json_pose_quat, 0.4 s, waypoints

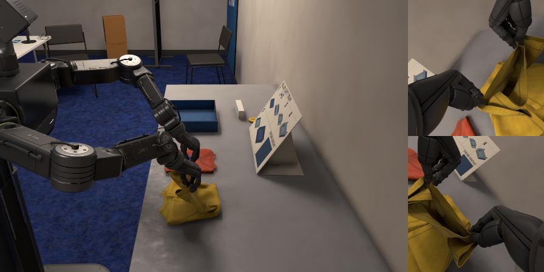R 596 -100 129, 0 0 -100, 96 29 0, 0, tips 12 36 104, 18 41 105, 3 41 106, -10 38 102, -23 40 92. L 595 49 128, 0 0 -100, -95 30 0, 0, tips 13 -33 105, 19 -43 106, 3 -39 106, -11 -38 102, -23 -40 92. Base. Camera 608 -1049 808, 3 89 -46, 100 -3 1
{"right": {"position": [0.596, -0.100, 0.129], "rotation": [0.002, 0.597, 0.802, 0.000], "gripper": 0.000, "thumb": [0.012, 0.036, 0.104], "index": [0.018, 0.041, 0.105], "middle": [0.003, 0.041, 0.106], "ring": [-0.010, 0.038, 0.102], "little": [-0.023, 0.040, 0.092]}, "left": {"position": [0.595, 0.049, 0.128], "rotation": [0.002, -0.591, 0.806, 0.002], "gripper": 0.000, "thumb": [0.013, -0.033, 0.105], "index": [0.019, -0.043, 0.106], "middle": [0.003, -0.039, 0.106], "ring": [-0.011, -0.038, 0.102], "little": [-0.023, -0.040, 0.092]}, "base": [0.000, 0.000, 0.000]}

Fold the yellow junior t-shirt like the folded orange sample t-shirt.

{"right": {"position": [0.623, -0.100, 0.147], "rotation": [0.003, 0.597, 0.802, -0.001], "thumb": [0.018, 0.071, 0.080], "index": [0.015, 0.019, 0.093], "middle": [0.004, 0.028, 0.099]}, "left": {"position": [0.623, 0.049, 0.148], "rotation": [0.000, -0.594, 0.804, 0.000], "thumb": [0.019, -0.073, 0.079], "index": [0.014, -0.018, 0.092], "middle": [0.005, -0.027, 0.098]}}
